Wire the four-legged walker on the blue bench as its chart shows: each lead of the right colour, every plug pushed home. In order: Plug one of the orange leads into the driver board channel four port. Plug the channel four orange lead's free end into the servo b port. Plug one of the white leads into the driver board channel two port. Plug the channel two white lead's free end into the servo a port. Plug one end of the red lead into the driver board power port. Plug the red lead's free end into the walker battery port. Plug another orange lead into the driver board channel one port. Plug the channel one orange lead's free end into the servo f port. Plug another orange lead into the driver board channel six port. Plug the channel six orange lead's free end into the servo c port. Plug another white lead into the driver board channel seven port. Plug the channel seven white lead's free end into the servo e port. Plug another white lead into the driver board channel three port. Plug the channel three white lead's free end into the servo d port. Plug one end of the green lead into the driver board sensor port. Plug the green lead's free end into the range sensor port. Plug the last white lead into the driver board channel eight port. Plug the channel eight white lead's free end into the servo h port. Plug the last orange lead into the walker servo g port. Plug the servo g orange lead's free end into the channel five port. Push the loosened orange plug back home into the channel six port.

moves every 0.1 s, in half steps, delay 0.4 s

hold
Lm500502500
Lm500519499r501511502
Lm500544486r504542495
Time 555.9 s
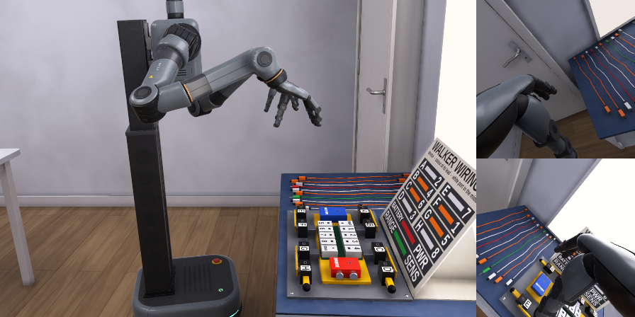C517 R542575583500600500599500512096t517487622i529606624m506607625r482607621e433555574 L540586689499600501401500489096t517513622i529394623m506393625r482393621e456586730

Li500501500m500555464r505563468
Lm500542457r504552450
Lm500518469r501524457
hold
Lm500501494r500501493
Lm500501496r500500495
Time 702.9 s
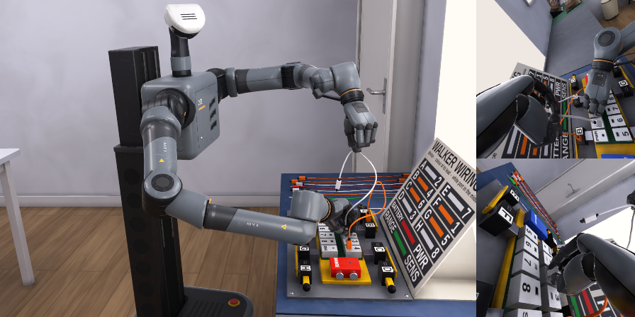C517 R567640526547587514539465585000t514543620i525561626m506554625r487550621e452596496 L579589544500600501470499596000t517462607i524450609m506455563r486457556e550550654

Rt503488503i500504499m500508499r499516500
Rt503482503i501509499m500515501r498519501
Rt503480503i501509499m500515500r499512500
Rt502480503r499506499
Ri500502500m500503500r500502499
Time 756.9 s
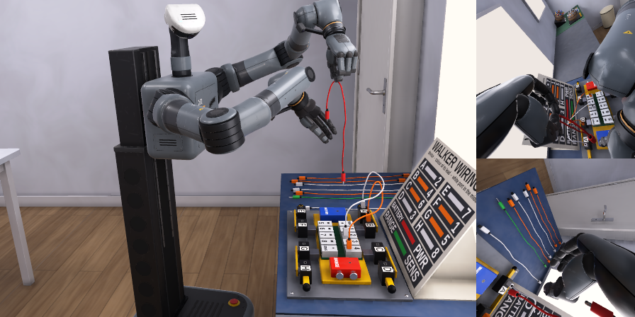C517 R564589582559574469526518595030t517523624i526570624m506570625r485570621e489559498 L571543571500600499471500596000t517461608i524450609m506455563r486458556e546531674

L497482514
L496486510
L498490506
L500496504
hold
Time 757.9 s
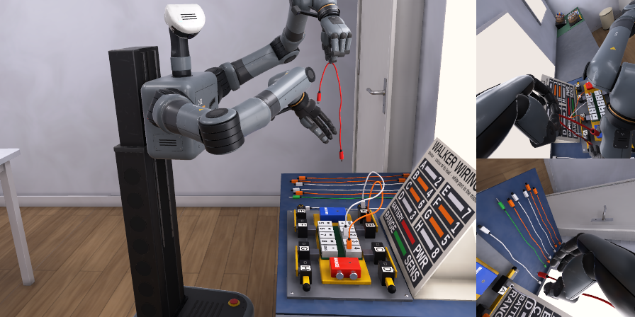C517 R564589582559575469526518595030t517523624i526570624m506570625r485570621e489559498 L569533580500600500471500596000t517461608i524450609m506455563r486458556e543528679

hold
hold
hold
hold
hold
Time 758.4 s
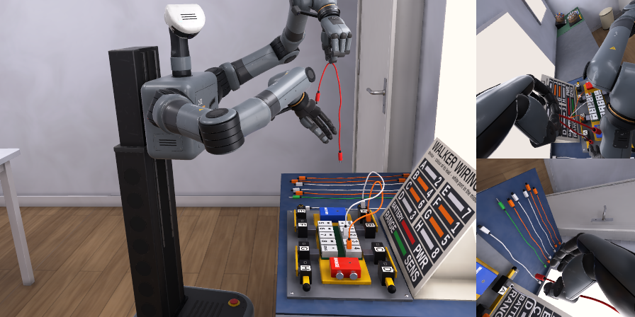C517 R564589582559575469526518595030t517523624i526570624m506570625r485570621e489559498 L569533580500600500471500596000t517461608i524450609m506455563r486458556e543528679

hold
hold
hold
hold
hold
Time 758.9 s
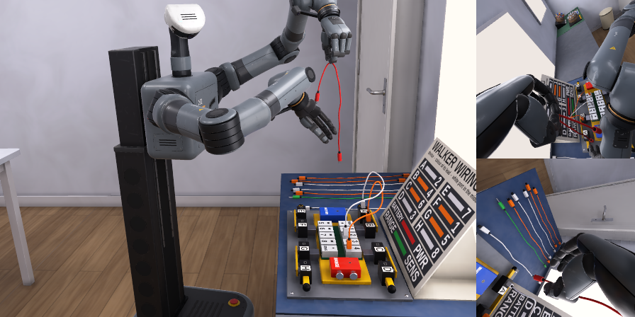C517 R564589582559575469526518595030t517523624i526570624m506570625r485570621e489559498 L569533580500600500471500596000t517461608i524450609m506455563r486458556e543528679

hold
hold
hold
hold
R502504500r500501500
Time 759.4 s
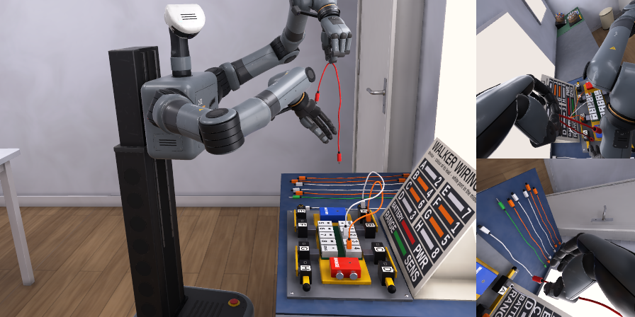C517 R564589582559575469526518595030t517523624i526570624m506570625r485570621e489559498 L569533580500600500471500596000t517461608i524450609m506455563r486458556e543528679

R512520498496500500500
R524538495492500500500
R534548491492500500500
R536546487
R529538485
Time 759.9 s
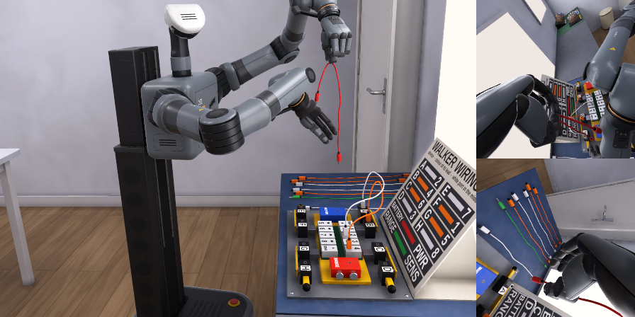C517 R564590582559574469526518595030t517523624i526570624m506570625r485570621e489559498 L569533580500600500471500596000t517461608i524450609m506455563r486458556e543528679

R522528487500500500500
R510514494
R502504498
R500500500
hold
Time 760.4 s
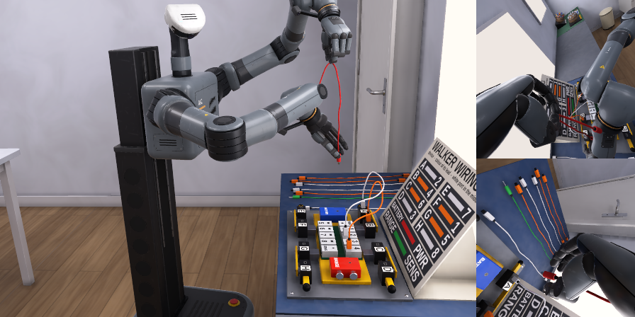C517 R573602579559573466526523594030t517523624i526570624m506570625r485571621e492564500 L569533580500600500471500596000t517461608i524450609m506455563r486458556e543528679

Rt500504500i500498500m500497500r500497500
R500500500496500502500t500506500i500496500m500495500r500494500
R498500500494500502500m500495500
R498498500494500502500t500505500i500496500m500495500r501494500
R500498500496500502500t500505500i500496500m500495500r501494500
Rt500505500i500496500m500495500r501494500
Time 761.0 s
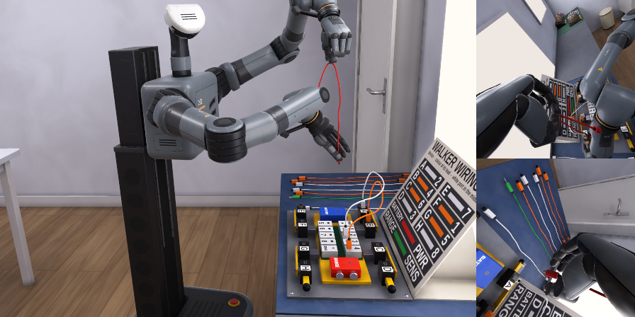C517 R574603578559573466526523594029t517524624i526570624m506569625r485570621e492565500 L569533580500600500471500596000t517461608i524450609m506455563r486458556e543528679

R500500500498500500500t500505500i500496500m500495500r501494500
Rt500505500i500496500m500495500r501494500
Rt500505500i500496500m500495500r501494500
Rt500501500i500500501m500495500r501494500
Ri500501500m500495500
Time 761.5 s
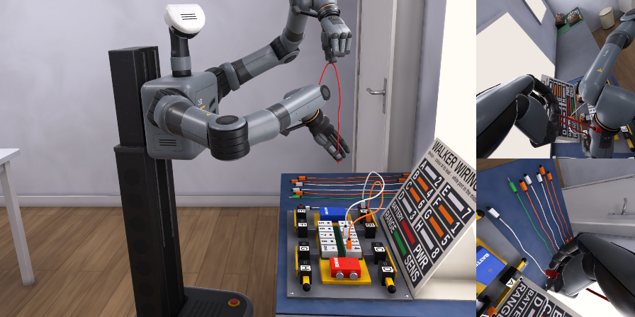C517 R574603578558573463526527593015t517532624i525564624m506562625r486562621e493564501 L569533580500600500471500596000t517461608i524450609m506455563r486458556e543528679

Rt501508497i500496498m500499499r500499499
Rt502520493i499488496m500497498
Rt504530486i499483493m500495496
Rt505529486i498481492m500494496
Ri498479492
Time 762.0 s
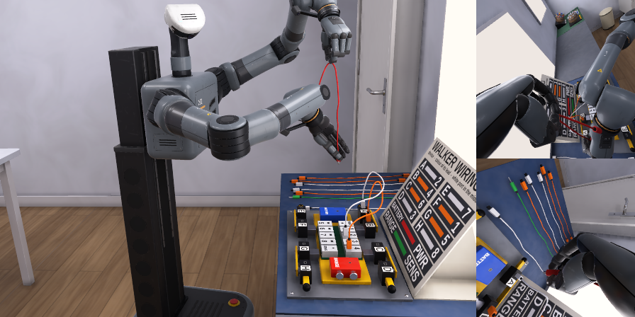C517 R574603578558572462526528593005t516536624i525561625m506554625r487552622e493564502 L569533580500600500471500596000t517461608i524450609m506455563r486458556e543528679

Rt507524488
Ri498479491
hold
hold
hold
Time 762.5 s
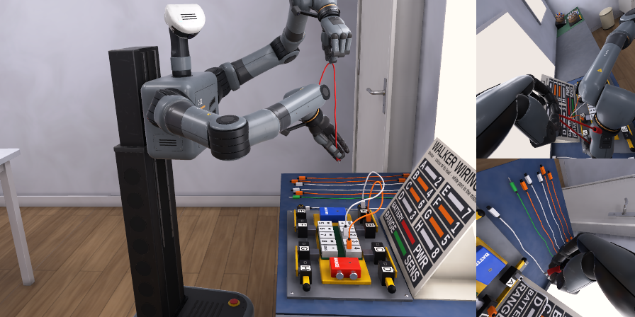C517 R574603578558572462526528593000t514543622i525561625m506552623r487552621e493564502 L569533580500600500471500596000t517461608i524450609m506455563r486458556e543528679

Rt504513495i499489496m500497499
Rt500501500i500500501m500499500
Rt500499500i500501500m500501500r500501500
Rt500499500i500501500m500502500r500502500
Rt500498499i500501499m500503499r500503500
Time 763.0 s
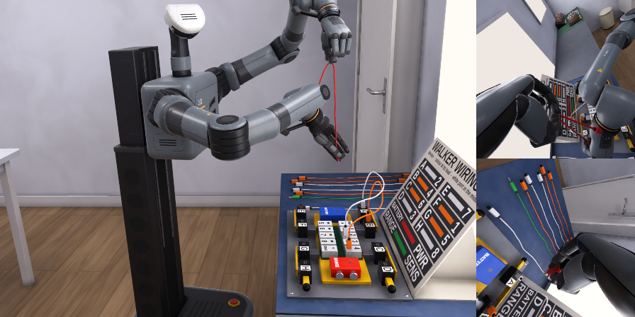C517 R574603578558572462526528593000t514543622i525561625m506552622r487552621e493564502 L569533580500600500471500596000t517461608i524450609m506455563r486458556e543528679

Rt500498500i500502500m500503500r500504500
Rt501488500i501508499m500510501r499509500
Rt502485502i501511500m500515502r499514500
Rt502487501i501507499r499513500
Ri500501500
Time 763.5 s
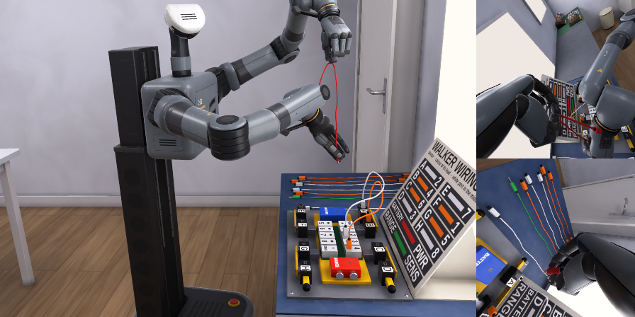C517 R574603578558572462526528593002t514540622i525564625m506554623r487554620e493564502 L569533580500600500471500596000t517461608i524450609m506455563r486458556e543528679

Rt501497500i500497500m500503500
hold
hold
Rt500499500
hold
